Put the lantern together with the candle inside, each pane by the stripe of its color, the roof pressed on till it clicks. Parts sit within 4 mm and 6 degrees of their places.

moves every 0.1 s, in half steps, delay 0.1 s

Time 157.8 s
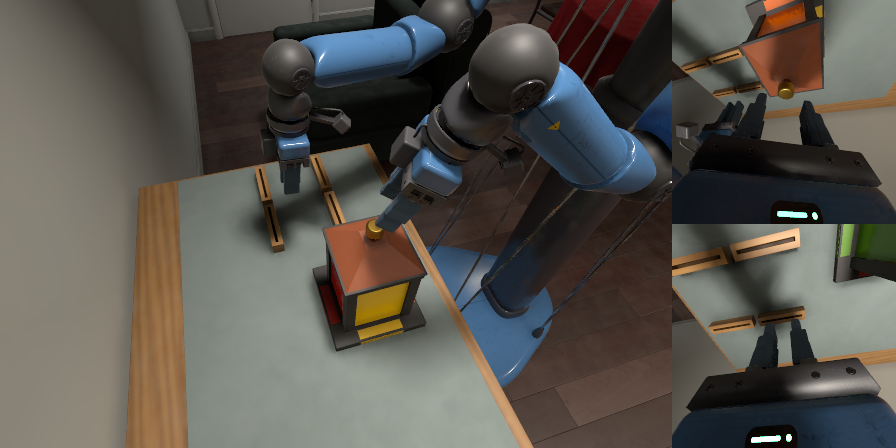C551 R478627376491600498528500404022e549572423 L519596335460591507481500402048e607587346

L522472501501500508500
L510488500
hold
hold
hold
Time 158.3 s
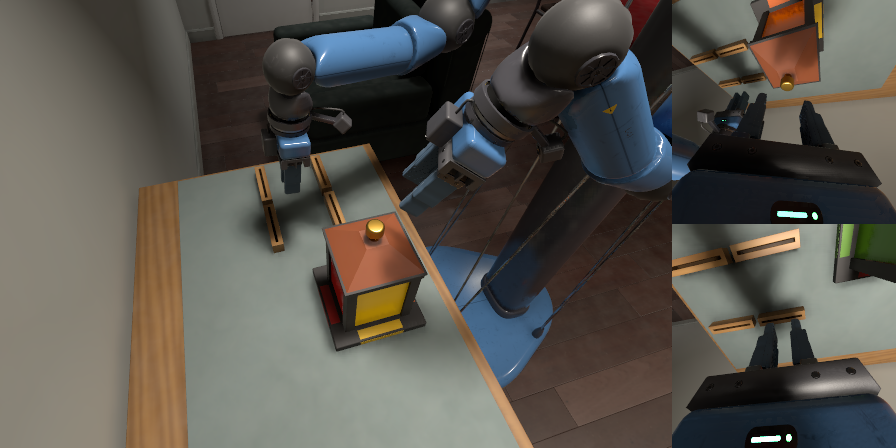C551 R478627376491600498528500404022e549572423 L524589335453588508481499402048e612588347

hold
hold
hold
hold
hold
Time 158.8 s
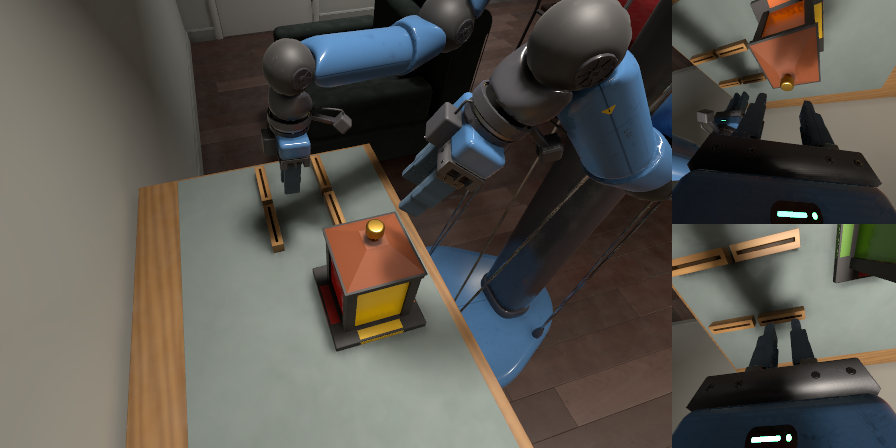C551 R478627376491600498528500404022e549572423 L524589335453588508481499402048e611588347

hold
hold
hold
hold
hold
hold
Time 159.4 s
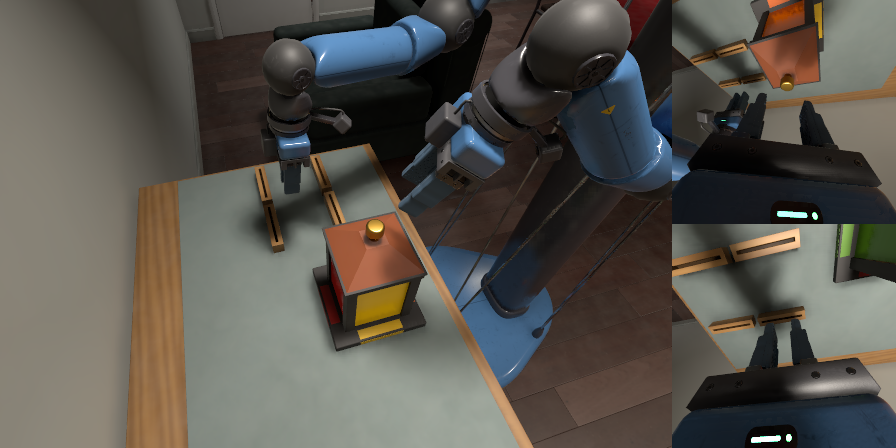C551 R478627376491600498528500404022e549572423 L524589335453588508481499402048e611588347

hold
hold
hold
hold
hold
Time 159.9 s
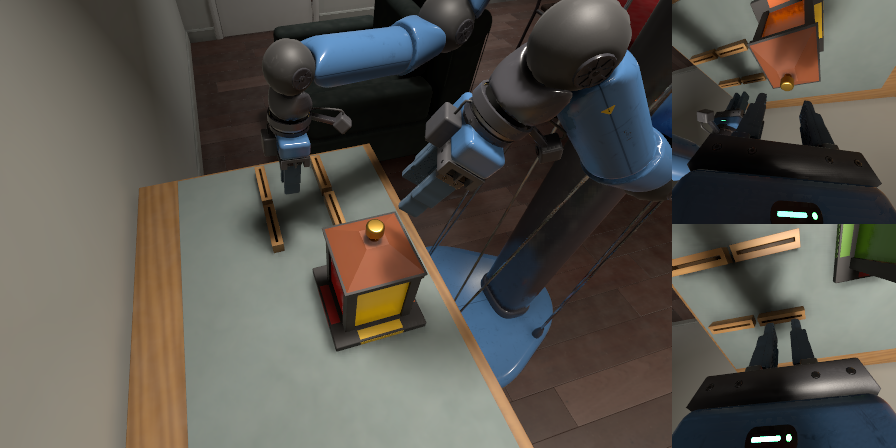C551 R478627376491600498528500404022e549572423 L524589335453588508481499402048e611588347

done
